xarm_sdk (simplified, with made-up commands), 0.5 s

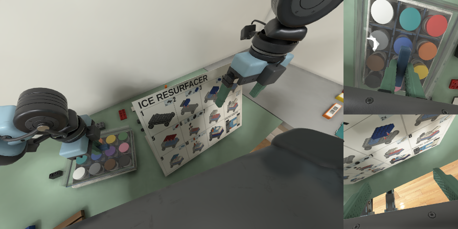R 366 -280 244, 0 0 -100, 0 -100 0, 110. L 424 171 90, 1 1 -100, 100 -5 1, 16. Base. Camera 205 -24 477, 57 -20 -80, -33 -95 0
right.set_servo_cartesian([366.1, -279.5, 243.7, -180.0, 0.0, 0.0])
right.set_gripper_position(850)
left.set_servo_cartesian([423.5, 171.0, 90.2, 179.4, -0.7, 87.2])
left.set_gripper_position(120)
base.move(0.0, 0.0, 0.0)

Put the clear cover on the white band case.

right.set_servo_cartesian([366.0, -279.6, 243.7, -180.0, 0.0, 0.0])
left.set_servo_cartesian([423.0, 171.3, 68.2, 179.7, -0.5, 87.0])
left.set_gripper_position(53)
base.move(0.1, -0.1, 0.0)
